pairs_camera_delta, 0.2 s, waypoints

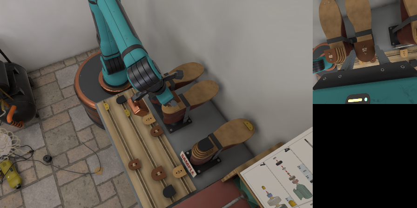R 53 -25 834, 40 28 88, 47 76 -45, 57. Camera 1707, 0 -50 -86

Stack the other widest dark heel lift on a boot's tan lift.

position x=+1 y=+1 z=+2 rotation rx=-0.1 ry=+0.1 rz=+0.0 grip=-3
